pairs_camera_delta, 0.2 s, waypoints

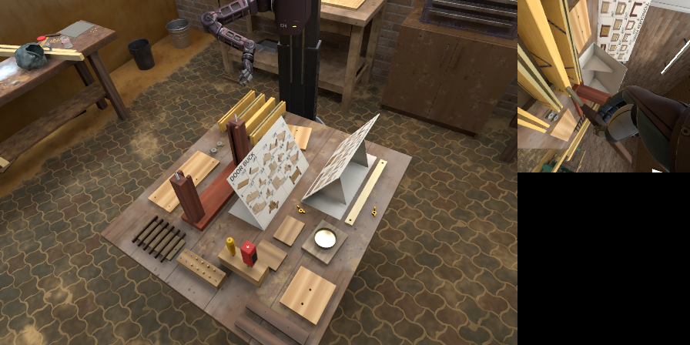R -93 -468 1702, -63 77 5, 63 55 -54, 9, tips 11 27 105, 20 49 105, 5 49 105, -9 35 47, -16 29 49. Base. Camera 1232, -8 -64 -77

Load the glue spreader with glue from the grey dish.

position x=-37 y=-1 z=-42 rotation rx=-0.2 ry=+3.6 rz=+5.5 grip=-9 thumb thumb_x=+2 thumb_y=+18 thumb_z=-6 index index_x=-2 index_y=-9 index_z=-4 middle middle_x=-1 middle_y=-8 middle_z=-3 ring ring_x=+0 ring_y=+0 ring_z=+0 little little_x=+1 little_y=+0 little_z=+0 | base forward=+0 left=+0 turn_left=+0.0
